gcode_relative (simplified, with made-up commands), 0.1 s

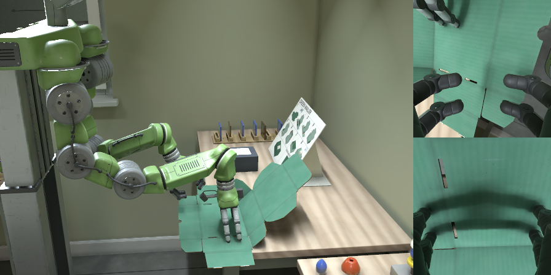R 537 -75 797, 11 0 -99, 1 100 0, 126, tips 19 -74 147, 18 74 147, -18 74 147, -18 -74 147. L 416 83 851, 44 -6 -90, -89 -14 -43, 47, tips 18 32 131, 18 -31 131, -18 -30 130, -18 31 131. Base. Camera 373 -1387 1599, 6 94 -34, 100 -7 -2

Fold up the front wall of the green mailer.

T1 G91 G1 X0.0 Y0.0 Z0.0 A0.0 B0.0 C0.0 S117.4
T2 G91 G1 X-12.6 Y-3.5 Z-18.4 A0.9 B-0.2 C-0.6 S46.8
